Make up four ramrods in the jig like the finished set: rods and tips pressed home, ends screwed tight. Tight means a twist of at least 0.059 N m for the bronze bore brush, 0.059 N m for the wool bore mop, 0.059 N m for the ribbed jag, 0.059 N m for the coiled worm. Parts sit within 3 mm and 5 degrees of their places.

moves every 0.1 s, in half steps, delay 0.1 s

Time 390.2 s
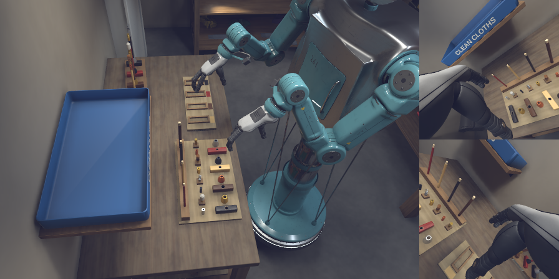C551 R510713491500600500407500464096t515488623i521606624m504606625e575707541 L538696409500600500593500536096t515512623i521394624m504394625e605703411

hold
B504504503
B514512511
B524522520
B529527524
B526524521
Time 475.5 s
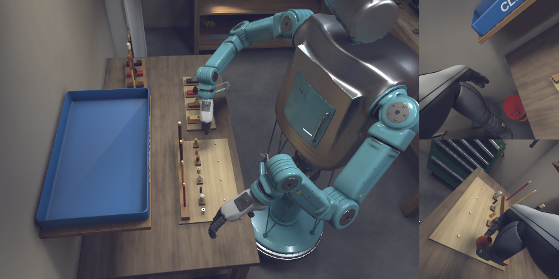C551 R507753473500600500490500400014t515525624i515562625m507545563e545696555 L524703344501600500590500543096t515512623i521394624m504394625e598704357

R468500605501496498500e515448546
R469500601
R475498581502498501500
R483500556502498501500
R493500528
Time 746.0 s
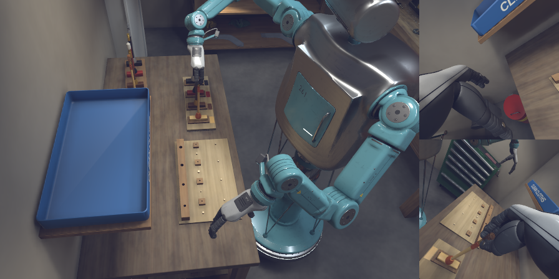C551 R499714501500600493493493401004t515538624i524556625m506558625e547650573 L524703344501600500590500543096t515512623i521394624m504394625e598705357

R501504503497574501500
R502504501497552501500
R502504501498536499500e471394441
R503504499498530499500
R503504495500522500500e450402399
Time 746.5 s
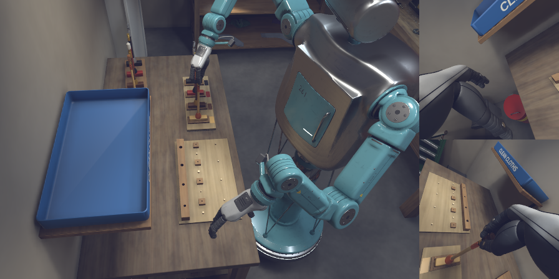C551 R499714501495600493441492420004t515538624i524556625m506558625e546616561 L524703344501600500590500543096t515512623i521394624m504394625e598705357

hold
hold
hold
hold
Rt503512496i498493497 L502504501
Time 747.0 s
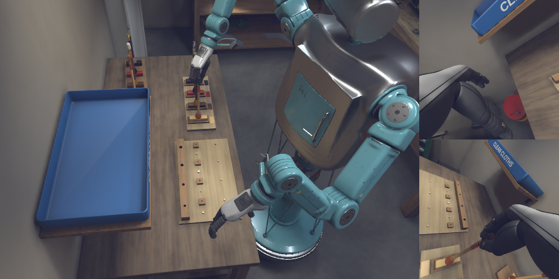C551 R499714501495600494438492422004t515538624i524556625m506558625e543610554 L524703344501600500590500543096t515512623i521394624m504394625e598705357

R498502499t501506499i499497499m500496499 L516514508
R499498502t500499500i500501500m500501500 L532528516
L551544523
Rt500499500i500502500m500502500 L558550527
Rt500498500i500502500m500502500 L551542523
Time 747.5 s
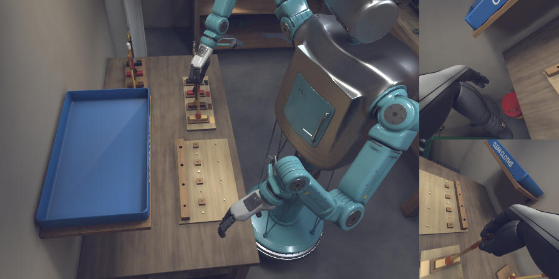C551 R499714501495600494438492422007t514536625i524557625m506560625e544611555 L532711348500600500590500543096t515512623i521394624m504394625e605710359

R500498500t500497500i500503500m500503500 L537530516
R498496499t501490499i500510499m500509499 L518516509
R500490500t501490500i500510500m500508500
R500468500i500507500m500505500
R500448500t500497500
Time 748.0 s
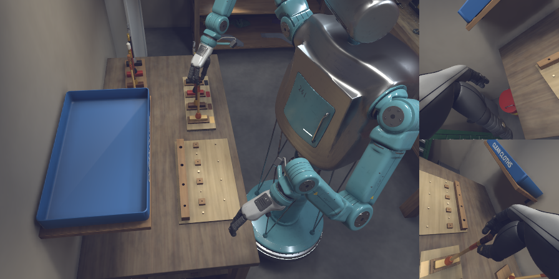C551 R499712501495600494438492422026t515527625i524567625m506568625e545610555 L539716351500600500590500543096t515512623i521394624m504394625e614716361

R500442500
R500450500
R500470500
hold
hold
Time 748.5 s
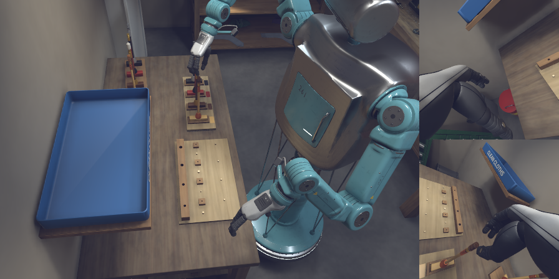C551 R499701501495600494438492422028t515526624i524568625m506569625e556612564 L539716351501600500590500543096t515512623i521394624m504394625e614716361

hold
B500497496
B500486483
L499500502 B499472466
B497460451
B497452441
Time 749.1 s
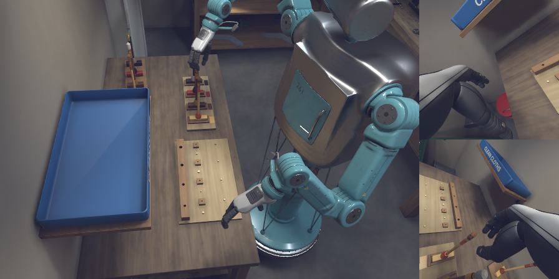C551 R500700511495600494434492425028t515526624i524568625m506569625e560612573 L531716359500600500593499538096t515512623i521394624m504394625e606716367

B497448436
B496449438
B497455445
B498465457
B499479473
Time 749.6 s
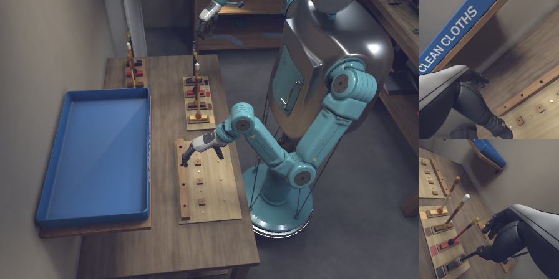C551 R508701569493600495418492444028t515526624i524568625m506569625e583613614 L501716414501600499599499514096t515512623i521394624m504394625e575716403

B499493490
hold
hold
hold
hold
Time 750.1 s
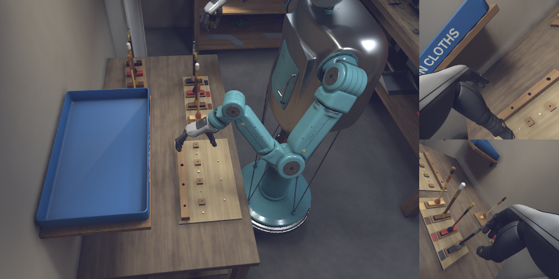C551 R510701574493600496416492446028t515526624i524568625m506569625e585613616 L499716419501600500599500511096t515512623i521394624m504394625e573716405

hold
hold
hold
hold
Lt500492501i500502500m500509500
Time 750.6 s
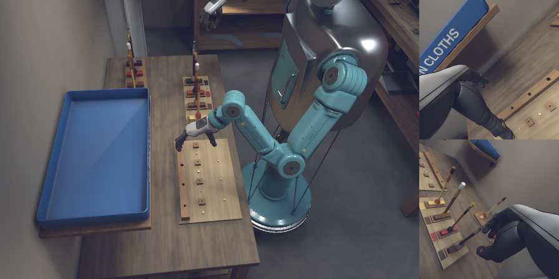C551 R510701574493600496416492446028t515526624i524568625m506569625e585613616 L499716419501600500599500511096t515512623i521394624m504394625e573716405

Lt500490501i501508502m500524500
Lt500492501i501524504m499522501
Li502524503m499518501
Li501524501m500522495
Li500524498m501522494
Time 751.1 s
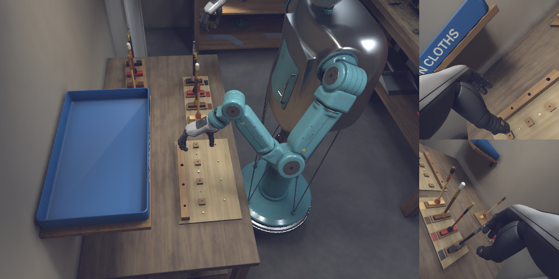C551 R510701575493600496416492447028t515526624i524568625m506569625e585613616 L499716420501600500599500511071t515503624i522415628m503417626e573716405

Li498523496m501521492
Li498523494m501518492
Li498519492m501517492
Li499514493m501515493
Li499509494m500510495
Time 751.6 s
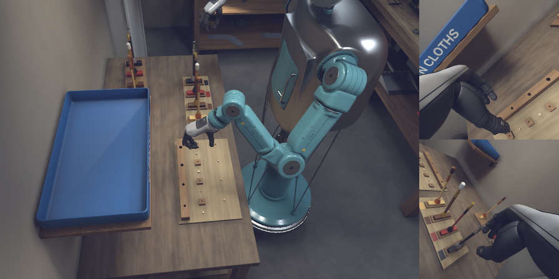C551 R510701575493600496416492447028t515526624i524568625m506569625e585613616 L499716420501600500599500511037t515502625i521450622m505450615e573716405

Li499506494
Li500503497
Re505512507 Li500503496
Re512524515
Re516534521
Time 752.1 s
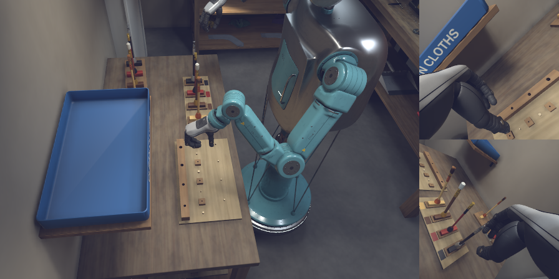C551 R510701575493600496416492446028t515526624i524568625m506569625e586613617 L499716420501600500599500511027t515502625i520461614m505460610e573716405

Re518538522
Re516544521
Re516546521
Re515544519
R499500497t500497500i499502500m500502500e510544516 L501500503
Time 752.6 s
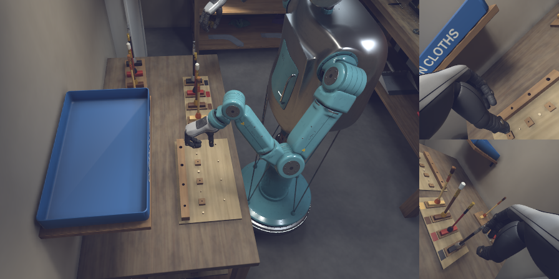C551 R510701574493600495416492447028t515526624i524568625m506569625e590624622 L499716420501600500599500511026t515502625i520462612m505460610e573716405

R496500476500492500500e491544513 L504504513495506506500
R493500452501482498500 L506508528489512513500
R489502428504474497500i500501500 L510514538485518517500
R485502410503470499500 L510516547483522521500
R484502402503468499500 L512518553482522522500
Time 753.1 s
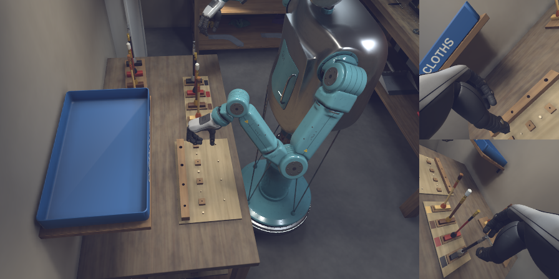C551 R509701565495600496423494437033t515523624i523570625m506570625e585639626 L500717425492599493600508503026t515502625i520462612m505460610e578718406

R484502402503468499500e403666467 L513518554481522524500
R485500401503466499500e395636441 L514518552481524524500
R487500397503464499500 L513518549480524521500
R487502397503466499500 L513520549480522521500
R486502399503466499500 L512518551481522524500
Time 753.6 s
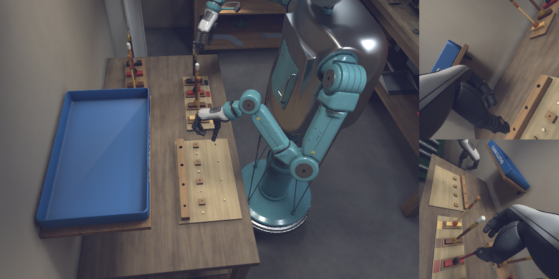C551 R505701539497600497445496416033t515523624i524571625m506571625e559676616 L503722438469593479594527478026t515502625i520462612m505460610e590722406

R486500399502466496500 L512516551481524524500
R485500401501466498500 L511516550482524522500
R486502403503468499500 L511514550482524522500
R488502409503470499500 L510510552482524522500
R490500426500476500500 L510506552480522521500
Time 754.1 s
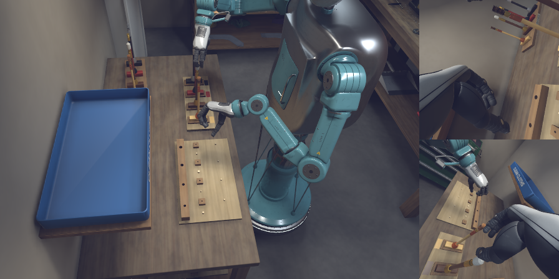C551 R501702512499600499474499403033t515523624i524571625m506571625e537685592 L505726451445579473579540454026t515502625i520462612m505460610e599723406

R494500450500480500500 L510504552479522523500
R496502476500470500500 L510502552481524524500
R496502494500456500500 L508504551482524522500
R497504501500450500500 L508504551482524522500
R500502500498448499500 L508504551481524524500e496500498
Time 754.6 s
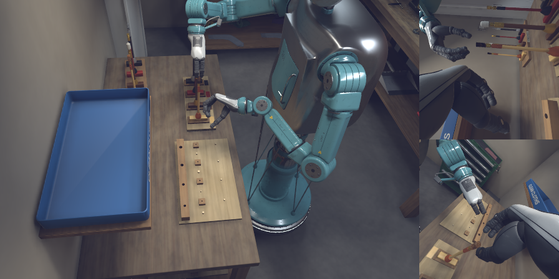C551 R499702501500600500503500400033t515523624i524571625m506571625e529684579 L506726465424560475558544431026t515502625i520462612m505460610e602724407

R500502500500448500500e483482476 L508502551479524523500
R500502500499448502500 L506502550480522521500
R500504500500448500500 L506504550482522522500
R500504500500448500500 L506504550482524522500
R498504499500448500500 L507502548480524521500
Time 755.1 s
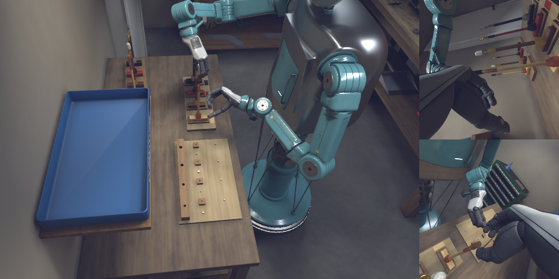C551 R499703501500600500549500413033t515523624i524571625m506571625e524680572 L508726480409538483532539414026t515502625i520462612m505460610e601724408

R498502499500448500500e482472464 L507502548479524523500
R500502500500448500500e481458470 L504504549481524524500
R500502500500448500500e483454471 L504504549482524522500
R500504500500448500500e485454468 L504502549480522521500
R498504499501448503500e486456466 L503502548480522521500
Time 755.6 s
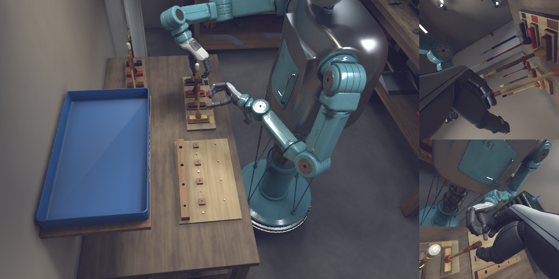C551 R499703500501600500584499446033t515523624i524571625m506571625e520672562 L509726494401516500504526404026t515502625i520462612m505460610e597724410

R498502499501448503500e488456465 L491502545483522521500
R500502500500448500500e492458462 L478502540485520517500
R500502500500450500500e493460461 L460500527490512511500
R500504500500450500500e496464462 L449500512
R500504500500448500500e497466461 L457500501
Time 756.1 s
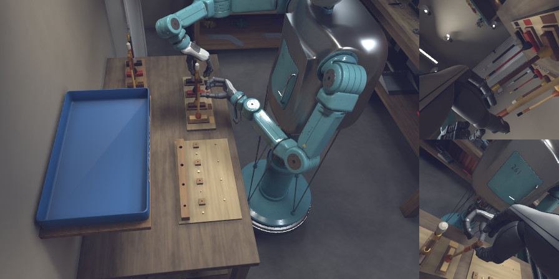C551 R499704500500600500600500492033t515523624i524571625m506571625e517660553 L505725505401500515485511402026t515502625i520462612m505460610e588724414

R499502497500450500500e501466462 L474500494
R499502497500470500500 L489502495
R500500500500490500500
L500500500
hold
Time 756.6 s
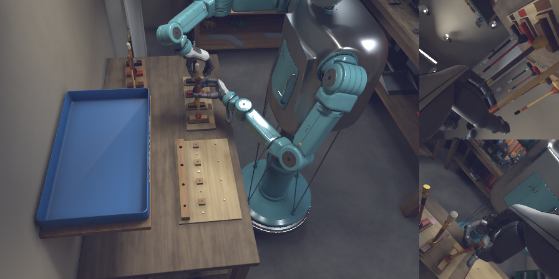C551 R499705500500600500597499524033t515523624i524571625m506571625e517654545 L499726505401500516484511402026t515502625i520462612m505460610e584723416

hold
Lt500480500
Lt498471500
Lt498472499
Lt500479499
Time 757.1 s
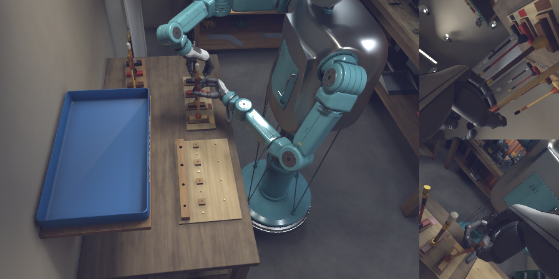C551 R499705500500600500597500524033t515523624i524571625m506571625e517654546 L499726505401500516484511402010t515487625i520462612m505460610e584723415

Lt500479497m500501499
Lt500477496i500503498m500503498
Lt499478495i500506496m501505496
Li500509494m501508494
Li500511492m502510492
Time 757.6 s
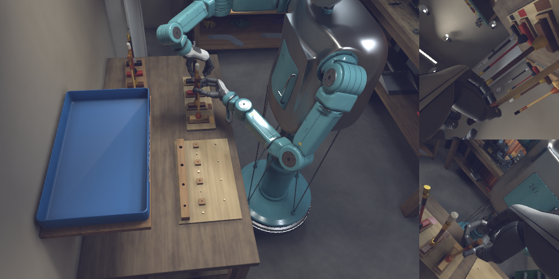C551 R499705500500600500597500524033t515523624i524571625m506571625e517654546 L499726505401500516484511402003t513475626i520459614m505457612e584723415

Li499511492
hold
hold
R499520502t500503500i500498500m500497500e500500500
R500538504t500505500i500495500m500495500e499502502
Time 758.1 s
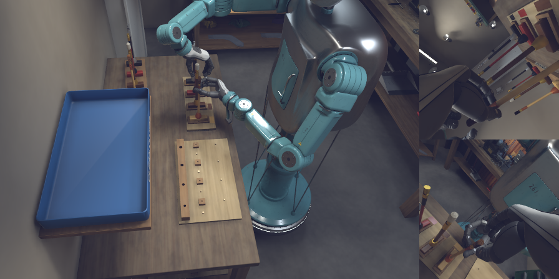C551 R499705500500600500597500524033t515523624i524571625m506571625e517654546 L499726505401500516484511402002t512477626i520461613m505459611e584723415

R501542503t500505500m500495500e500508500
R500534500t500505500i500495500m500495500
R500522500t500504500i500495500m500495500
R500512500t500504500i500495500m500495500
Rt500504500i500495500m500495500
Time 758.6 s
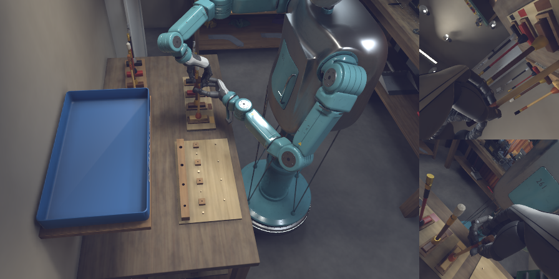C551 R499714501500600500597500524018t515530624i524563625m506563625e517657545 L499726505401500516484511402002t512477626i520461613m505459611e584723415

Rt500504500i500495500m500495500
Rt500504500i500495500m500500499
Rt500504500i500495500m500501500
Rt500505500i500495500
R500502500t500505500i500495500
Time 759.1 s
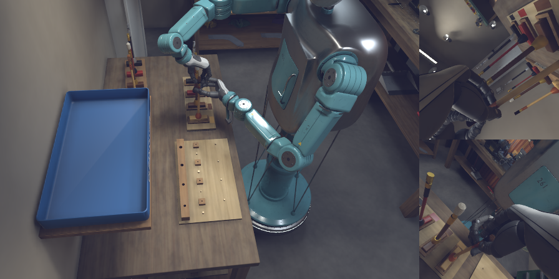C551 R499714501500600500597500524009t515535624i524556626m507561625e517657545 L498726505401500516484511402002t512477626i520461613m505459611e584723415

Rt500501499i500498499m500498499
R500504500500508500500t500504498i499498498m500496498
R500504500500546500500t501508497i499497498m500494498
R499502502499588502500t501511496i499496498e498508575
R501500503500608500500t501509497
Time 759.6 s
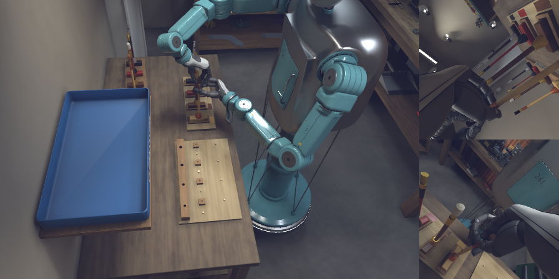C551 R499715501500600500599500511005t515537624i524554625m507560625e517658548 L498726505401500516484511402002t512477626i520461613m505459611e584723415

R501500503500612500500t501509497m499494497
R500500500498612499500t501510497i499495499m499493497
R500500500498612499500e527498607
R500500500500614500500
R500502500499612502500t501511496i498495498m500493497
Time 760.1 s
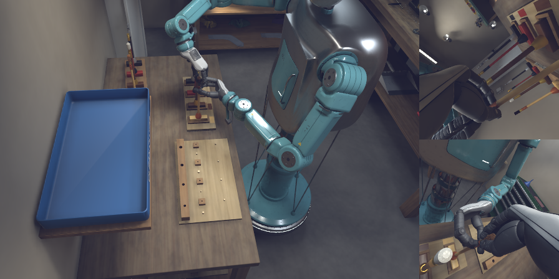C551 R499715501500600501561500421003t515539624i524553625m506560625e521659576 L498726505401500516484511402002t512477626i520461613m505459611e584723415

R500502500499598502500e528466564
R499500502497584501500 L502500501
R497502501499576502500
R498502499499572502500e505460507
R498500499500568500500
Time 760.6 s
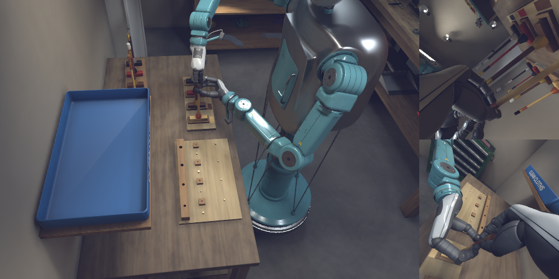C551 R499715501500600500479500402003t515539624i524553625m507560625e527651590 L498726505401500516484511402002t512477626i520461613m505459611e584723415

R498502499500568500500
R497502501502578501500
R497500501502590501500
R496500500499600502500e473514446
R496502498499608502500
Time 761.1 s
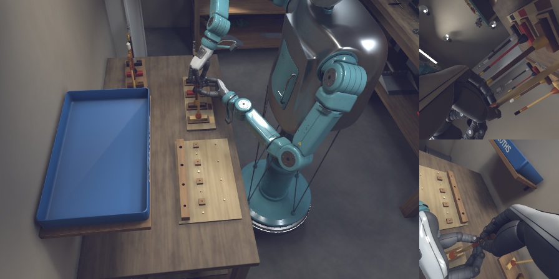C551 R500715501501600500416501446003t515539624i524553625m507560625e524651584 L498726505401500516484511402002t512477626i520461613m505458611e584723415

R498502499502612501500
R497500501502614501500e471520398
R497502501502614501500e478502397
R499502502503612499500e486472394
R499502502503612499500e495456399
